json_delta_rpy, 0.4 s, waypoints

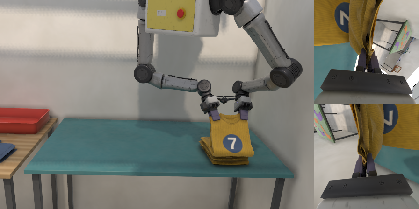R 244 -248 208, -53 -42 -74, 45 60 -66, 7. L 123 -160 209, -25 -63 -74, -45 -60 66, 8. Base. Camera -1071 -816 668, 72 63 -29, 67 -74 5

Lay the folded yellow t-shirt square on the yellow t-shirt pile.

{"right": {"position": {"x": 48.2, "y": 61.8, "z": -74.0}, "rotation": {"roll": -15.1, "pitch": 11.0, "yaw": -1.6}, "grip": 0.06}, "left": {"position": {"x": 48.1, "y": 62.3, "z": -74.5}, "rotation": {"roll": -15.3, "pitch": 10.9, "yaw": -1.7}, "grip": 0.06}, "base": {"forward": -0.1, "left": 0.1, "turn_left": 0.0}}
